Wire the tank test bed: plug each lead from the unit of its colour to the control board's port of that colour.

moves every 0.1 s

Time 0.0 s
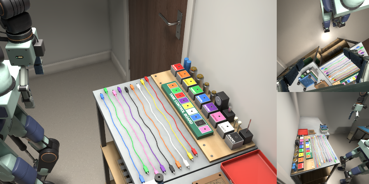C541 R424658433500600499496501600138e361577492

hold
B501498502
B505494506
B510488512
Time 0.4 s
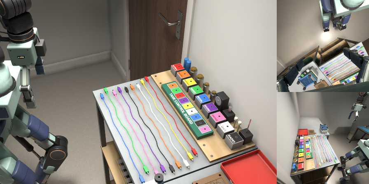C541 R426658432500600499495501600138e361577491

B515481517
B520476523
B523472527
B525469529
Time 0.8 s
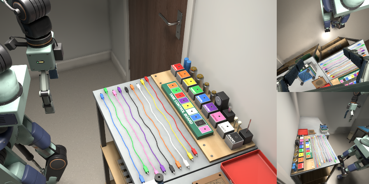C541 R440658427500600499487501599138e370577482

B528466532
B528467532
B528467532
B526469530
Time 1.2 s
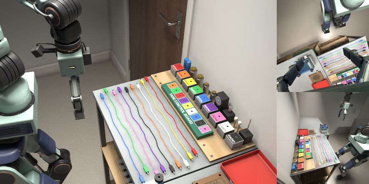C541 R459658421500600499478501598138e384577470

B523472528
B520475524
B516480519
B512485515
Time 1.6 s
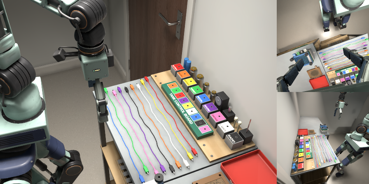C541 R473658419500600500471500596138e395577461

B507491509
hold
hold
hold
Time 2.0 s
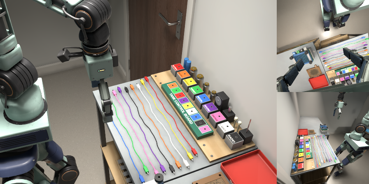C541 R474658419500600500470501595138e397577459

hold
hold
R502502506500501501460
R505505513501503502460
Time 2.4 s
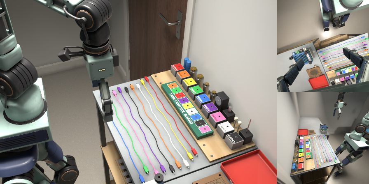C541 R475659420499600500471500596134e397577460

R508509522502506504460
R511511529503508506460
R515514537504511508460
R518517543505513509460
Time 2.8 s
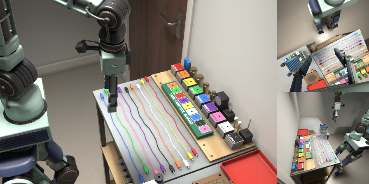C541 R480664434489599505486493599080e404577457

R518518546505514509460
R518517546505514509460
R517518547505514509460
R518519546505514509473
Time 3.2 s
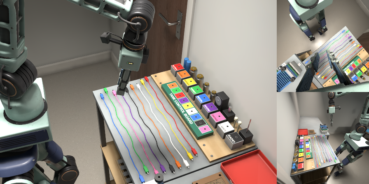C541 R488672455477596515508487599022e419579454

R518518545506514509500
R519518545506514509500
R519518545505514509500
R519518547505515509500
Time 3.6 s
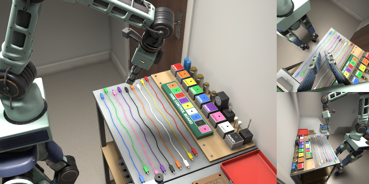C541 R496680475468591527531483593017e435584453

R518518546505515509500
R518519544506514509500
R519519545506515509500
R519519546505515509500
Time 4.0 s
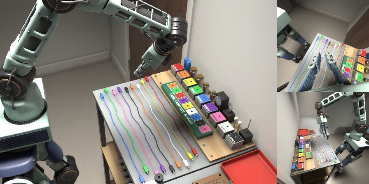C541 R504688495462583542553483583017e450591455

R518520545505515509500
R518521543505515509500
R518523543506515509500
R517525542506515508500
